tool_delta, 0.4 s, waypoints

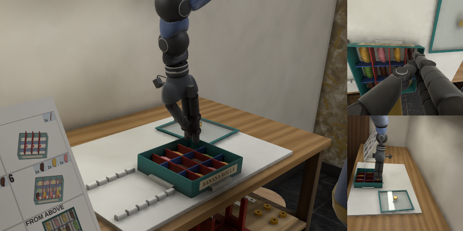R 53 447 1081, 16 98 9, 67 -18 72, 0, tips 0 28 173, 15 29 192, -15 29 192. Base. Camera 533, 2 34 94, 100 -5 0

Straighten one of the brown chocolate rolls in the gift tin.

R500506493500506501500t500517488i500487499m500489498 B500500500
